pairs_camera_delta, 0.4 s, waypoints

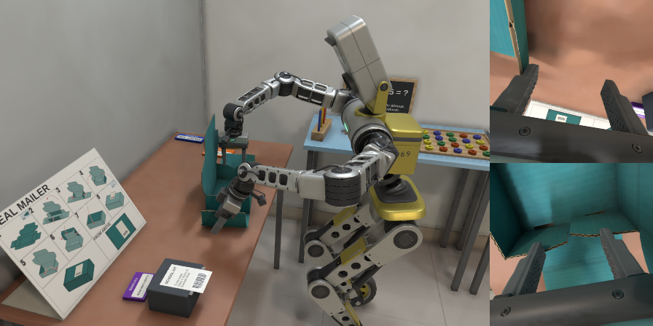R -43 -3 1553, 0 89 46, -100 -5 8, 63. L -86 183 1218, -50 75 44, -8 47 -88, 72. Base. Camera 1565, 0 -88 -47

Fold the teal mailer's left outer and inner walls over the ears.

R: position x=+3 y=+14 z=+5 rotation rx=-0.3 ry=+0.3 rz=-1.8 grip=-1 | L: position x=+1 y=-38 z=+23 rotation rx=-0.1 ry=-0.1 rz=+0.0 grip=+8 | base forward=+0 left=+0 turn_left=+0.0
